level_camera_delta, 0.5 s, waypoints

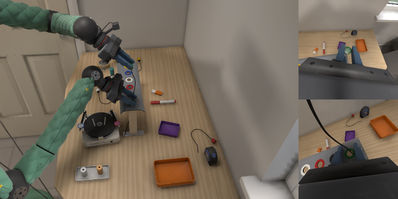R -60 881 874, 79 61 -4, -5 0 -100, 34. L -66 672 865, 76 63 -15, -20 0 -98, 20. Base. Camera 1078, 1 71 71, 100 -1 0

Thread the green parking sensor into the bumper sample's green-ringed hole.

R463495481501483499498 L499527499500533500480 B500500500
